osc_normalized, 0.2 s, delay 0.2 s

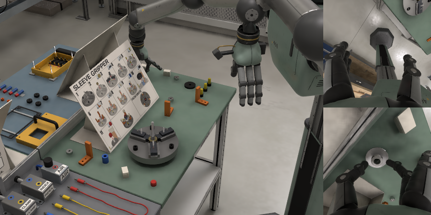R 524 -649 39, -1 -1 -100, -96 -27 1, 43, tips 0 -31 145, 23 101 131, 0 29 146, -23 103 129. L 311 129 439, 0 0 -100, 0 -100 0, 126, tips 0 76 145, 23 -74 147, 0 -74 147, -23 -74 147. Base. Camera 713 1118 1119, -13 -80 -59, -99 17 -1

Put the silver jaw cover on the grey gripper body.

[0.002, 0.002, -0.020, 0.000, -0.004, -0.008, 0.50, 0.000, 0.035, 0.000, 0.000, 0.000, 0.000, 0.000, -0.035, 0.000, 0.000, 0.000, 0.000, 0.000, 0.000, 0.000, 0.000, 0.000, 0.000, -1.00, 0.000, 0.000, 0.000, 0.000, 0.000, 0.000, 0.000, 0.000, 0.000, 0.000, 0.000, 0.000, 0.000, 0.000, 0.000]
